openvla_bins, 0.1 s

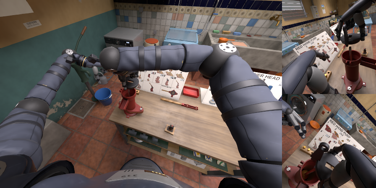R -65 -68 509, 2 61 79, 34 -75 57, 85, tips 15 -1 125, 23 98 126, 6 99 125, -10 42 56, -22 42 51. L -211 -101 594, 42 78 45, -87 49 -3, 96, tips 15 12 123, 24 -105 124, 6 -107 125, -10 -40 66, -21 -39 60. Base. Head 5 50. Camera 648, 0 -64 -77

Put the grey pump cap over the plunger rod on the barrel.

124 129 130 128 128 128 185 128 128 128 128 128 128 128 128 128 128 128 128 128 128 128 128 128 128 128 128 128 255 128 128 128 128 128 128 128 128 128 128 128 128 128 128 128 128 128 128 128 128
